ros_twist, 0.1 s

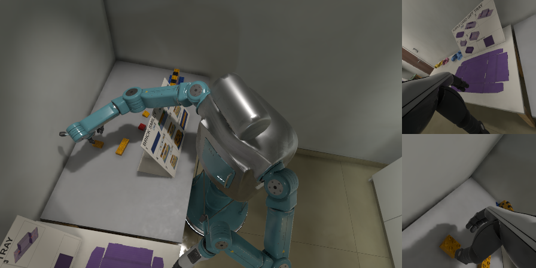R 493 -512 77, 0 0 -100, -77 -64 0, 51, tips 15 14 124, 21 80 125, 4 80 125. L 463 233 184, 0 0 -100, -100 0 0, 96, tips 15 12 123, 21 -106 124, 4 -106 125. Base. Camera 594 300 1232, -40 -38 -83, -79 60 11

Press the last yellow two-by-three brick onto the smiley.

right_twist: {linear: {x: 0.040, y: 0.001, z: -0.203}, angular: {x: 0.00, y: 0.00, z: 0.00}}
right_gripper: {position: 0.048}
right_thumb: {thumb_x: -0.001, thumb_y: 0.036, thumb_z: 0.000}
right_index: {index_x: 0.000, index_y: -0.031, index_z: 0.000}
right_middle: {middle_x: 0.000, middle_y: -0.020, middle_z: 0.000}
left_twist: {linear: {x: 0.000, y: 0.000, z: 0.000}, angular: {x: 0.00, y: 0.00, z: 0.00}}
left_gripper: {position: 0.096}
left_thumb: {thumb_x: 0.000, thumb_y: 0.000, thumb_z: 0.000}
left_index: {index_x: 0.000, index_y: 0.000, index_z: 0.000}
left_middle: {middle_x: 0.000, middle_y: 0.000, middle_z: 0.000}
cmd_vel: {linear: {x: 0.000, y: 0.000}, angular: {z: 0.00}}
